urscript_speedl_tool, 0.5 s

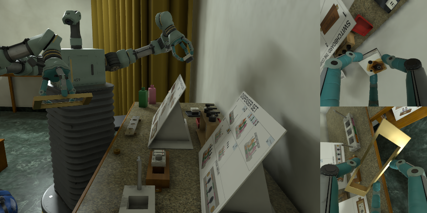R -325 183 783, 34 77 -54, -47 64 61, 65, tips 0 -39 147, 32 27 149, -32 27 149. L 149 64 1338, 55 80 -24, 34 5 94, 47, tips 0 27 146, 29 -17 146, -29 -17 146. Base. Camera 430, 0 25 97, 100 -1 0

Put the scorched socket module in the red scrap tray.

speedl(in_tool([0.002, 0.000, 0.000, 0.00, 0.00, 0.00]), a=5) # right
rq_move(165) # right
set_thumb([0.000, 0.000, 0.000]) # right
set_index([0.000, 0.000, 0.000]) # right
set_middle([0.000, 0.000, 0.000]) # right
speedl(in_tool([-0.001, -0.001, -0.001, 0.00, 0.00, 0.00]), a=5) # left
rq_move(198) # left
set_thumb([0.000, 0.000, 0.000]) # left
set_index([0.000, 0.000, 0.000]) # left
set_middle([0.000, 0.000, 0.000]) # left
set_base([0.001, -0.001, 0.001])
